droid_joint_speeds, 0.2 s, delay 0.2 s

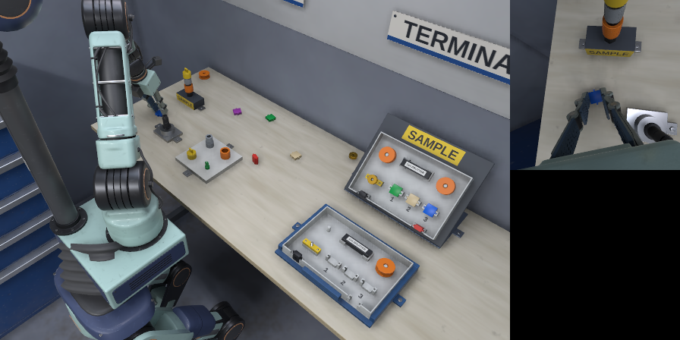R joints -49 33 8 103 -32 32 61, 399 441 28, 33 12 -94, 35 -94 0, 26. Torso joints 253. Base. Camera -221 -679 905, 50 52 -69, 71 -71 -1

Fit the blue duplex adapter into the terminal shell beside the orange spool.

[0.03, -0.07, 0.04, -0.01, 0.05, 0.08, -0.06, 1.00, 0.000, 0.000, 0.000, 0.00]
